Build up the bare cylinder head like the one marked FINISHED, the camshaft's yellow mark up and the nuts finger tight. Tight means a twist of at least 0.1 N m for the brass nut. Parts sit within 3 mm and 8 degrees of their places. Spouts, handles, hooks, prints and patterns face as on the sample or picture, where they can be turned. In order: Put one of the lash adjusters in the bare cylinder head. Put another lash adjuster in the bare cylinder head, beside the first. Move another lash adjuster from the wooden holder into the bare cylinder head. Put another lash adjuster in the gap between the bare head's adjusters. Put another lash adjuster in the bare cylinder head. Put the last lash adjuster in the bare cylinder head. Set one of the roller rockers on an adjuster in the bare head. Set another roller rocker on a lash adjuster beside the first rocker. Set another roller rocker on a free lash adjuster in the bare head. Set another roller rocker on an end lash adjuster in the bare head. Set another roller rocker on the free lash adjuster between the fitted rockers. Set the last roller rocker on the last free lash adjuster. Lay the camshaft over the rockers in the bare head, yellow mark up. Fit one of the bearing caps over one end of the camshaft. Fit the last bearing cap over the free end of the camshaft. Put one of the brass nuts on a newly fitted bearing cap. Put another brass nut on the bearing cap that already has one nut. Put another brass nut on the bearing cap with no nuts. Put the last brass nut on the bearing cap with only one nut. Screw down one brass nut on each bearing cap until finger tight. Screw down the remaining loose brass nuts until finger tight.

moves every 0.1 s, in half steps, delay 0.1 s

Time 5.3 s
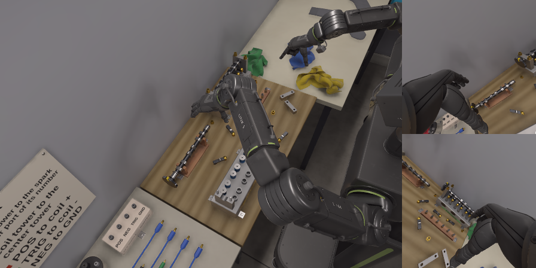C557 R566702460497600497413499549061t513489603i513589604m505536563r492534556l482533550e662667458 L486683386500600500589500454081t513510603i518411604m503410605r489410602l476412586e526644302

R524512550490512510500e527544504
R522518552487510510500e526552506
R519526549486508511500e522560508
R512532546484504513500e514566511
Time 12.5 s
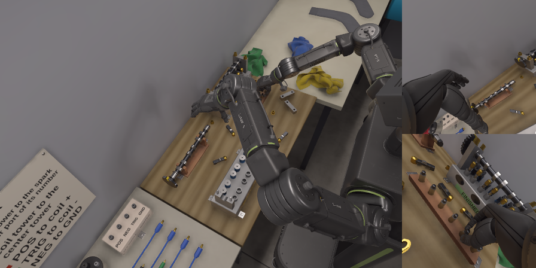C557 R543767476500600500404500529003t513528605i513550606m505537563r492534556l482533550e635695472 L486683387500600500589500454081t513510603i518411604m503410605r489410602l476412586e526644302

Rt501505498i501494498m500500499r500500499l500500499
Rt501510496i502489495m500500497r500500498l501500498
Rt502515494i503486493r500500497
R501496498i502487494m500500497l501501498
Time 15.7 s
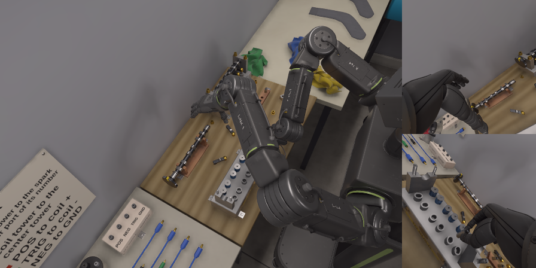C557 R522741380501600500404500529001t514529604i513549606m506538553r492535547l482535542e574664436 L486683386500600500589500454081t513510603i518411604m503410605r489410602l476412586e526644302

R504538501
Rt500513496r499501500
hold
hold
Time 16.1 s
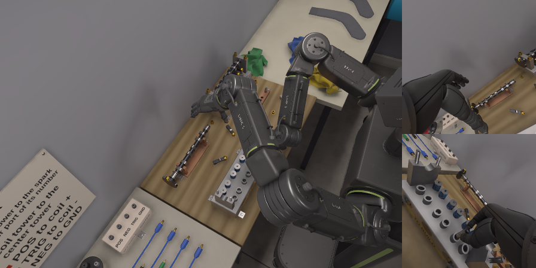C557 R522748380500600500404500529001t513529604i513548606m506538553r492535547l482535542e571670436 L486683386500600500589500454081t513510603i518411604m503410605r489410602l476412586e526644301

hold
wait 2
R503500503
R503500505
hold
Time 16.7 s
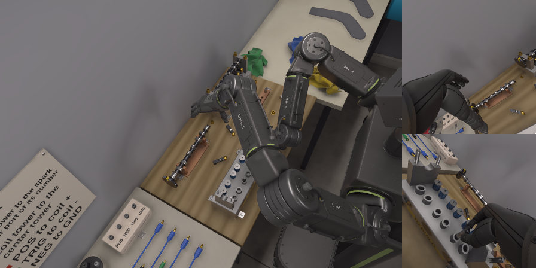C557 R522748380500600500404500529001t513529604i513548606m506538553r491536547l482535542e571670436 L486683386500600500589500454081t513510603i518411604m503410605r489410602l476412586e526644301

hold
R503498500
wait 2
R501502498
R501506498497500500500
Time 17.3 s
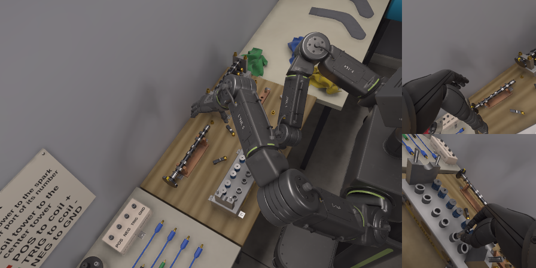C557 R522748381500600500404500529001t513529604i513548606m506538553r491536547l482535542e572670436 L486683386500600500589500454081t513510603i518411604m503410605r489410602l476412586e526644301

R501510498
R501510498496500499500
R503510500
R503508500
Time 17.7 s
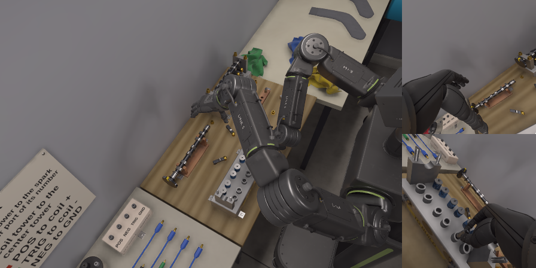C557 R522750380500600498404501528001t513529604i513548606m506538553r491536547l482535542e571671437 L486683386500600500589500454081t513510603i518411604m503410605r489410602l476412586e526644301

R503508500
R501510498
R501514498
R503516500
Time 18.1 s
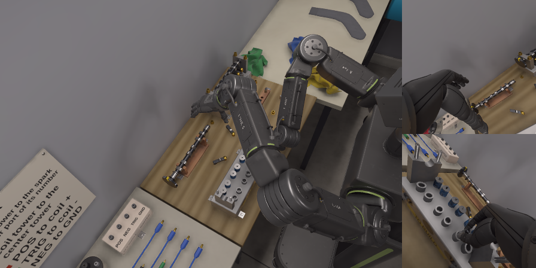C557 R522751380501600498404501529001t513529604i513549606m506538553r491536547l482535542e571673437 L486683386500600500589500454081t513510603i518411604m503410605r489410602l476412586e526644301

R503516500e494506495
R503514500
R503510500
hold
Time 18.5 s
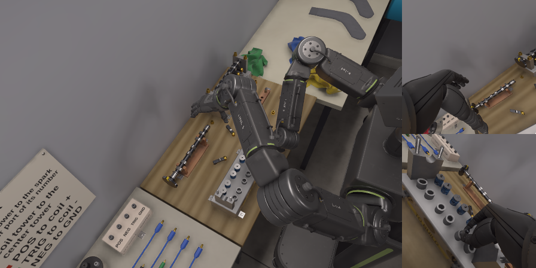C557 R522754380501600498404501528001t513529604i513549606m506538553r491536547l482535542e570674436 L486683386500600500589500454081t513510603i518411604m503410605r489410602l476412586e526644301

hold
hold
R503500500t501510497i502489496
Rt500503499i500496499
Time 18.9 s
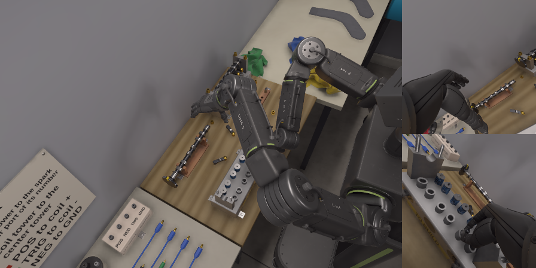C557 R522755380501600498404501528001t513529604i513549606m506538553r491536547l482535542e570674436 L486683386500600500589500454081t513510603i518411604m503410605r489410602l476412586e526644301

Rt500499500i500501500
Rt500499500i500501500
Rt500498500i500502500
R503496500t500498500i500502500
R503484500t500494500i499506500m500500501r500499501l500500501
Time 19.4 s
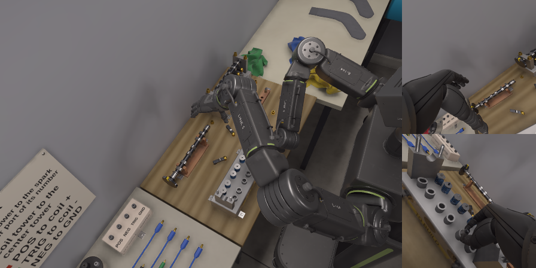C557 R522755380501600498404501528005t513527605i513551606m506538553r491536547l482535542e570674436 L486683386500600500589500454081t513510603i518411604m503410605r489410602l476412586e526644301

R502468501t500494500i499507499m500500502r500498503l501498502
R502448507t500495500m500499506r500498505l500499503
R502430517m500497505l501499505
R505414535i500501500m500499506l500499504e552448532
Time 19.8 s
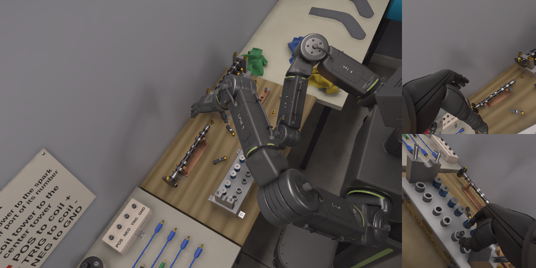C557 R522749381501600498404501528013t512521605i512558605m506537556r491534551l482534545e571672437 L486683386500600500589500454081t513510603i518411604m503410605r489410602l476412586e526644301

R507404558502500501500m500501503r500500502e568446543
R510412580m500501503l500499502e583456557
R512428600r500500502e591476566
R511454617e593496570
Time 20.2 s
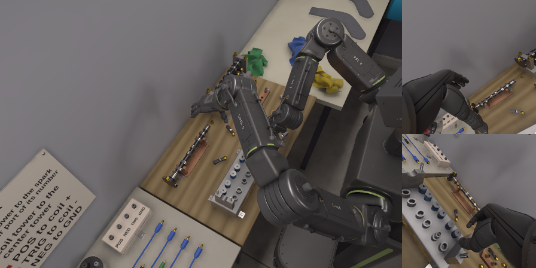C557 R523734391500600498404500528014t512521605i512559605m506537561r491534553l482532549e582663444 L486683386500600500589500454081t513510603i518411604m503410605r489410602l476412586e526644301

R512476625m499500501r500500502l501500501
R512492628
R512498631503500500500
R512502631m500500501e583530550
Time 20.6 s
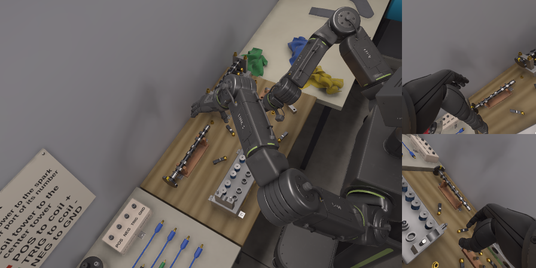C557 R524730413500600498404501528014t512521605i512559605m505536562r491534555l482532550e598664456 L486683386500600500589500454081t513510603i518411604m503410605r489410602l476412586e526644301

R514506629e578532540
R513524624e569536535
R511544614
R509572597503500500500e534560528
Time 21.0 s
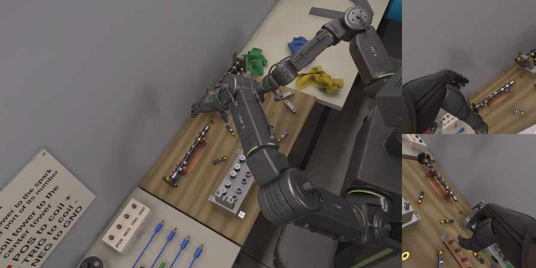C557 R526732435500600499404500528014t512521605i512559605m505536562r491534555l482532550e613670464 L486683386500600500589500454081t513510603i518411604m503410605r489410602l476412586e526644301

R507592578e517570524
R506600559
R506592543
R504572529
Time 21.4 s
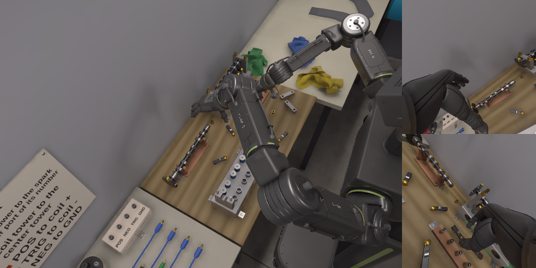C557 R527747449501600499404501528014t512521605i512559605m505536562r491534555l482532550e617681469 L486683387500600500589500454081t513510603i518411604m503410605r489410602l476412586e526644301

R503550518
R502528510
hold
hold
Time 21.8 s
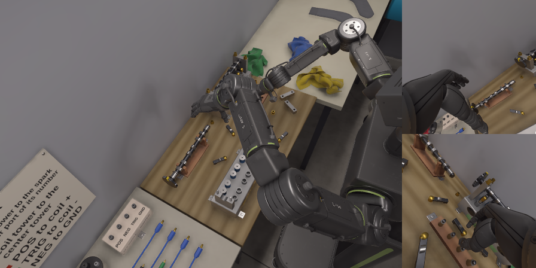C557 R528756452500600500404500528014t512521605i512559605m505536562r491534555l482532550e617686470 L486683386500600500589500454081t513510603i518411604m503410605r489410602l476412586e526644301

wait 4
R501498496
R499498494
hold
R501498496
